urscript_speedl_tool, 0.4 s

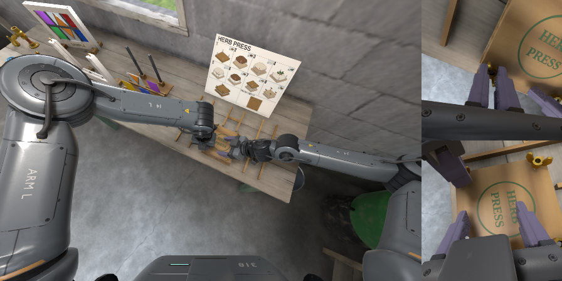R 61 649 225, -64 70 31, 44 0 90, 70. L -27 643 222, 0 100 0, 98 0 -18, 14. Base. Head 0 69. Camera 728, 0 93 37, 100 0 0

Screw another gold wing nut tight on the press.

speedl(in_tool([0.000, 0.000, 0.000, 0.00, 0.00, 0.00]), a=5) # right
rq_move(64) # right
speedl(in_tool([0.000, 0.000, 0.000, 0.00, 0.00, 0.01]), a=5) # left
rq_move(227) # left
set_base([0.000, 0.000, 0.000])
set_head([0.00, 0.00])
